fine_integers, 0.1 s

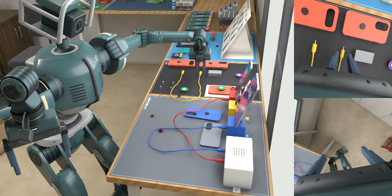R 375 -420 314, 0 -1 -100, -50 -86 1, 110. L 257 711 47, -10 30 -95, 95 32 0, 27. Base. Camera 936 -747 818, -50 69 -51, 83 55 -7
37450,-42025,31356,30245,-8169,104,11000,25717,71141,4712,-16716,-23380,-2707,2672,0,0,0

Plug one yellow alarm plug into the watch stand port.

37448,-41999,31359,30244,-8169,102,11000,25604,71230,2412,-16748,-23384,-2689,2672,27,2,-1
